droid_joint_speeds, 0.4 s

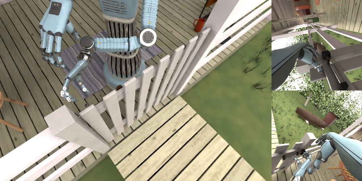R joints 108 50 -75 108 -119 83 -96, 589 -3 1095, 0 0 -100, 100 0 0, 108, tips 16 23 126, 25 155 127, 7 155 127, -11 156 122, -28 156 103. L joints 57 23 -60 91 -14 -74 13, 664 5 868, 52 69 -50, -80 60 0, 54, tips 16 -53 128, 25 -124 128, 7 -124 128, -11 -125 122, -28 -128 106. Torso joints 348. Camera 889 317 1502, -45 -9 -89, -25 97 3

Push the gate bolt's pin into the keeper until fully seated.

[0.00, 0.00, 0.00, 0.00, 0.00, 0.00, 0.00, 0.00, 0.000, 0.000, 0.000, 0.000, 0.000, 0.000, 0.000, 0.000, 0.000, 0.000, 0.000, 0.000, 0.000, 0.000, 0.000, 0.01, 0.00, 0.02, 0.05, 0.02, -0.05, -0.03, 0.50, 0.000, 0.000, 0.000, 0.000, 0.000, 0.000, 0.000, 0.000, 0.000, 0.000, 0.000, 0.000, 0.000, 0.000, 0.000, 0.000]
